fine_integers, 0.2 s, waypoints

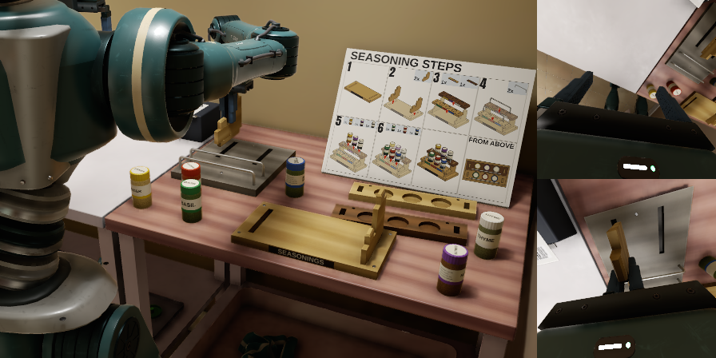R 605 -183 931, 1 0 -100, -26 -97 0, 9. L 484 111 1119, 0 0 -100, 0 -100 0, 110. Base. Camera -719 -487 1446, 88 14 -45, 16 -99 2
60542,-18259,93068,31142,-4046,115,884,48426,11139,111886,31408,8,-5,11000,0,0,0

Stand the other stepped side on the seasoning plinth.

51737,-22249,95848,31258,-4055,-137,0,48397,11112,111908,31415,9,5,11000,-55,-10,-2
